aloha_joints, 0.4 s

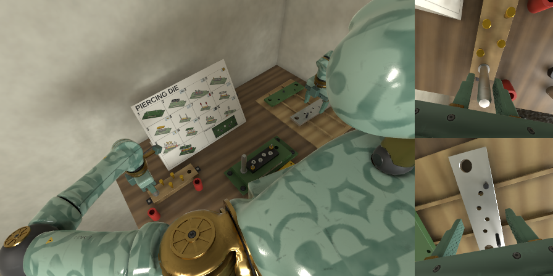R joints 85 49 -110 73 -108 73 -99, 514 -383 54, 0 0 -100, -98 -21 0, 72. L joints 72 69 -90 107 101 -86 -10, 402 372 87, -1 0 -100, -97 -26 0, 32. Torso joints 389. Base. Camera -12 215 779, 60 -12 -79, -33 -94 -12
[1.257, 1.213, -1.573, 1.870, 1.756, -1.503, -0.174, 0.29, 1.487, 0.863, -1.924, 1.271, -1.882, 1.270, -1.723, 0.65, 0.389, 0.000, 0.000, 0.000]

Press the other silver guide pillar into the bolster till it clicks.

[1.200, 1.184, -1.582, 1.825, 1.690, -1.428, -0.204, 0.29, 1.487, 0.863, -1.924, 1.270, -1.882, 1.270, -1.724, 0.65, 0.389, 0.000, 0.000, 0.000]
